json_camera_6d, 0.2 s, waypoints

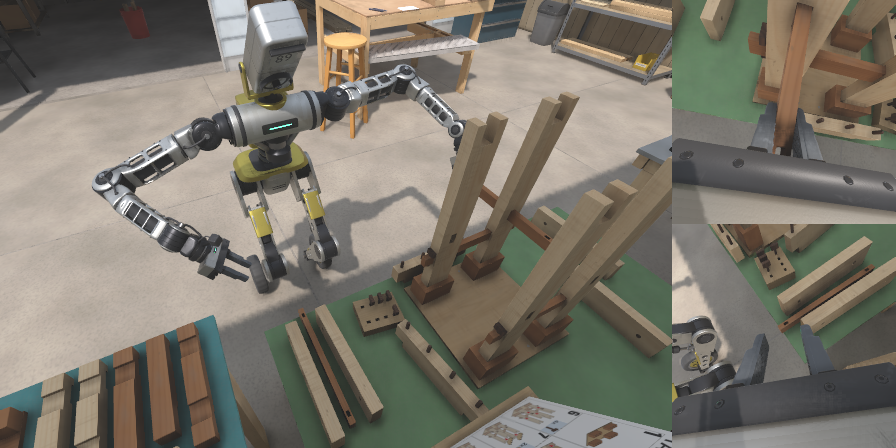R -260 134 949, 74 47 48, 3 69 -72, 39. L 500 -140 1200, 30 95 9, -90 31 -30, 19. Base. Camera 1077, -1 -71 -71
{"right": {"position": [-0.260, 0.134, 0.949], "rotation": [0.673, -0.549, -0.495, 0.031, 0.691, -0.723], "gripper": 0.039}, "left": {"position": [0.500, -0.140, 1.200], "rotation": [0.317, -0.008, -0.948, -0.900, 0.312, -0.303], "gripper": 0.019}, "base": [0.000, 0.000, 0.000]}

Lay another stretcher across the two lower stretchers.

{"right": {"position": [-0.260, 0.134, 0.949], "rotation": [0.673, -0.549, -0.496, 0.031, 0.691, -0.722], "gripper": 0.039}, "left": {"position": [0.528, -0.100, 1.159], "rotation": [0.313, -0.021, -0.949, -0.898, 0.318, -0.304], "gripper": 0.000}, "base": [0.000, 0.000, 0.000]}
